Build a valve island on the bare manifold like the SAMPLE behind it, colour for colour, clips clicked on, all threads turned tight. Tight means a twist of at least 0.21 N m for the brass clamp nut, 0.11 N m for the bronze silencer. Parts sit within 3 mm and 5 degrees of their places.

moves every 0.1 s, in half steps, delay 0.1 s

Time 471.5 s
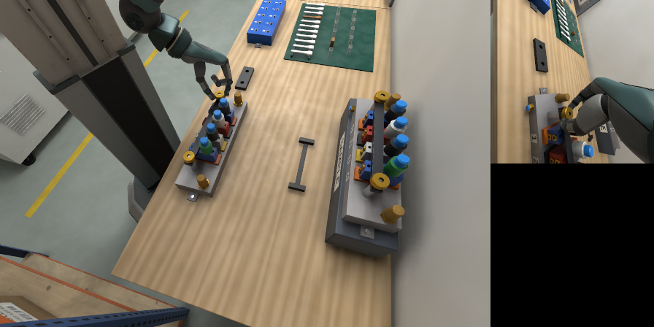C559 R480611370512593466594500534010t516529624i515565625m506544572e494485370

Rt503531488i506470487m500500497
Rm500500497
Rm500500497
hold
R500500500504506501500m500500497
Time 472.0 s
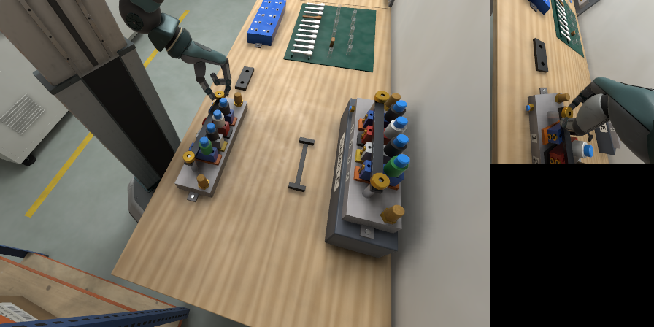C559 R480611370512593466594500534010t516530624i515565625m507544567e494484370

R501498498513516503500
R501498498517524504500t502531487m500500497
R501498498520526505500
R501498496519528503500
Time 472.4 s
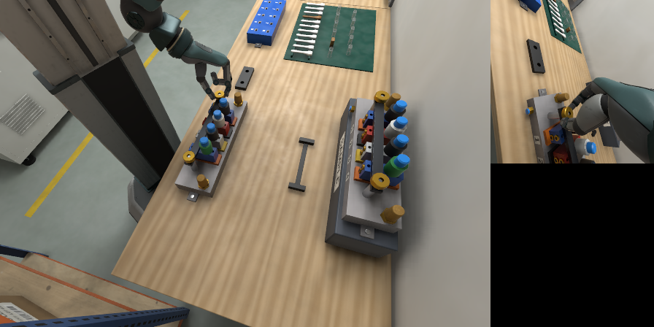C559 R480611370506596474598500522010t514530624i515565625m507544564e493482368

R501498496519528501500m500501499
R501498496518528499500
R500498494518528499500
R500500492518528498500t509531487
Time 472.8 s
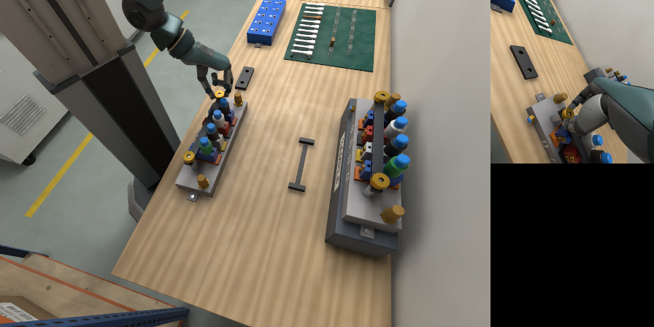C559 R480611370501599489600499500010t510530624i515565625m507545563e493481366

R500500492518528498500
R498500492517528496500
R498500492517528496500
R499500494517528496500
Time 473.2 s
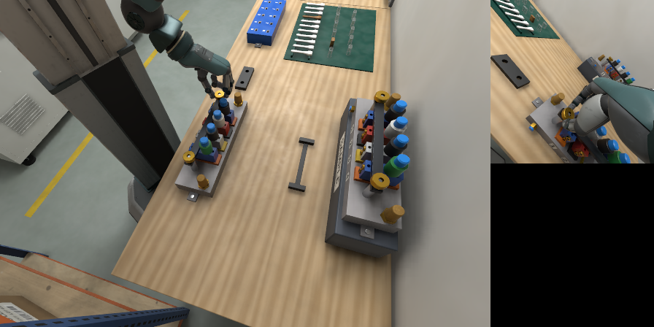C559 R480611370503600501598498480010t510530624i515565625m507545563e493482364

R499500494517528496500t510531488
R499500494513522495500
R499500494508512498500t512531488
hold
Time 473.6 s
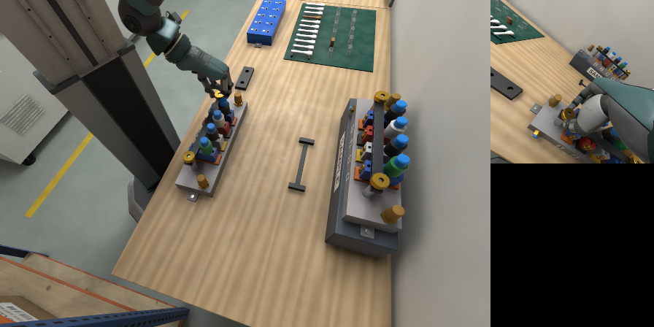C559 R480611370506599510594497467010t509530624i515565625m507545563e493483362

R499500496500502500500t513531487i505472488
hold
hold
hold
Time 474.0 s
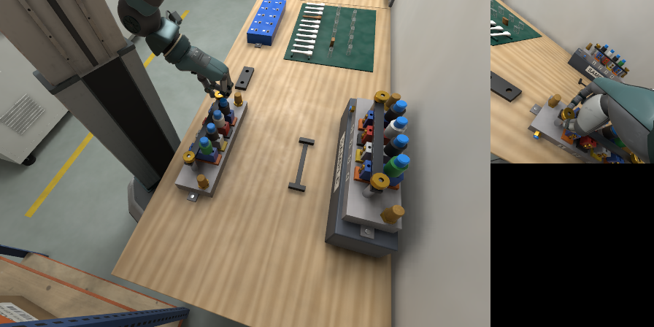C559 R480611370506599511594498466009t511530624i519565625m507545563e492483362

Rt513531487i502471487
R500500498
hold
hold
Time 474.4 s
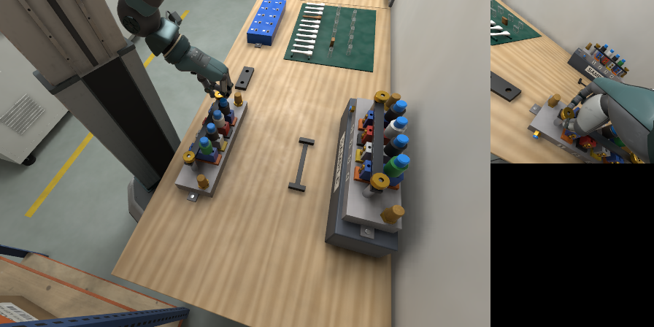C559 R480611370506599510594498466010t511530624i516565625m507545563e492483362

R500500498t508516495i502485495
Rt499500500i501500500
Rt500498500i500502500
Rt500496500i500504500
Rt502493500i499506500m500499503
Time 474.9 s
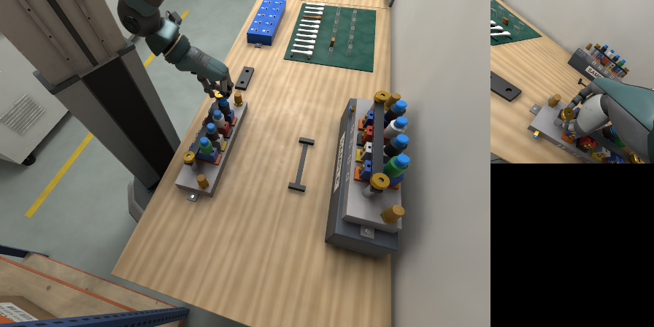C559 R480611370506599510594498466014t510527624i516568625m507545563e492483362

Rt504493500i499506500m500500506
Rt504497500i499502500m500499507
Rm500500506
Rm500500505
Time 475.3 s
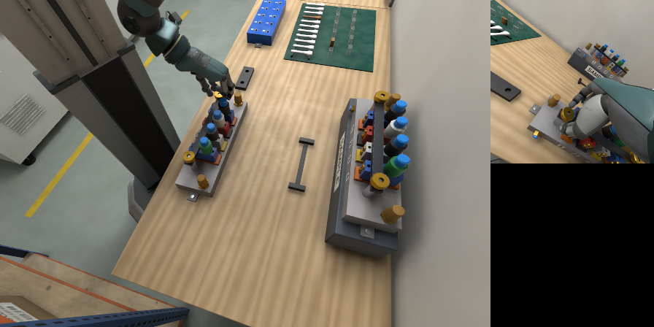C559 R480611370506599510594498465021t514522624i515572625m507544571e492483362

hold
hold
R498482499t501499500i500501500
R497464495500502500500m500500501
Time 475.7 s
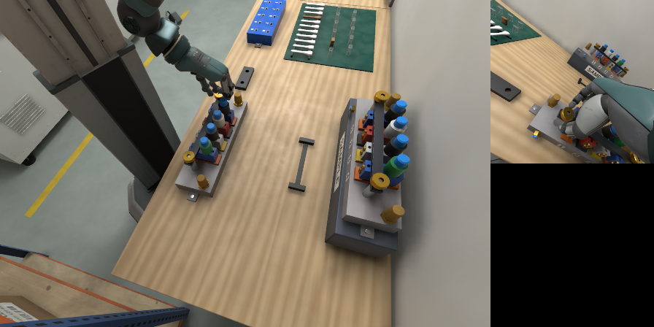C559 R480610370506599510594498465021t515522624i515572625m507544573e492482361

R495450489498502500500
R492448477496504501500
R485460450488506503500
R478476421483508504500
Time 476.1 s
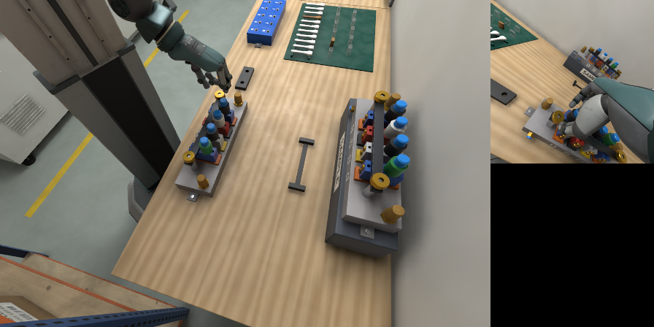C559 R479600366506600508593497463022t515521624i515573625m507544574e490472355

R474490405479508507500
R473496402480508509500
R471500402480508511500
R471502402480506511500
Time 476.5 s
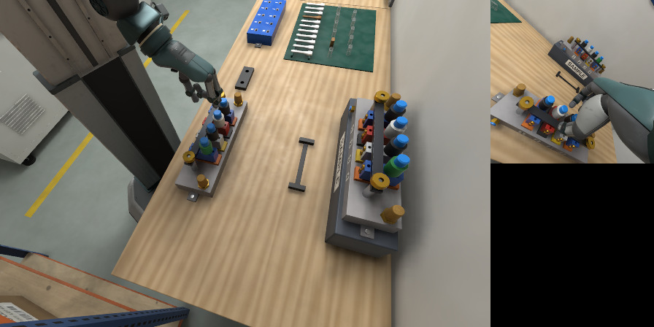C559 R473598344499600492591497458022t515521624i515573625m507544574e481468336

R474510405481504513500
R477516415484504512500
R482520436488502509500
R485520458491500506500
